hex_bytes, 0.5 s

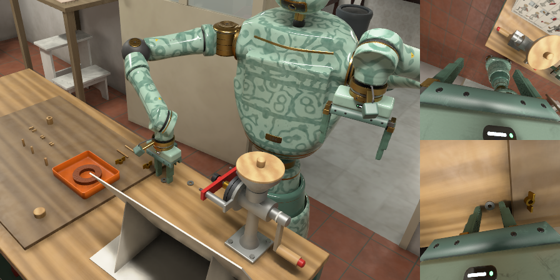R -109 857 1019, 0 100 0, -75 0 66, 40. L 325 500 718, 0 100 0, -89 0 45, 110. Base. Camera 879, 3 57 82, 100 -4 0

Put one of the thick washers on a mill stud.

8007F985D800800800A3E800800800800800800000800800800
